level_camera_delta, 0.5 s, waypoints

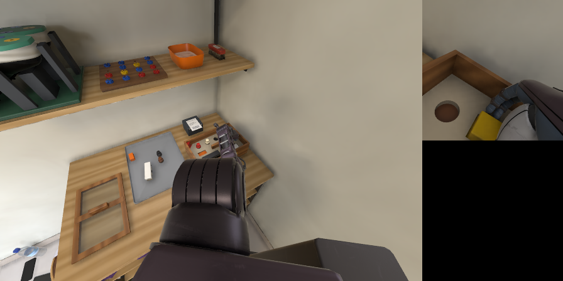R 119 680 610, -12 97 22, 85 -1 52, 39, tips 12 13 105, 20 65 105, 6 65 105, -8 33 53, -19 33 47. Base. Head -83 49. Camera 754, 0 75 66, 100 0 0

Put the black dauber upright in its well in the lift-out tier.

R482459497500498499493t501506500i500497500m500498500r500500502l501499503 B500500500
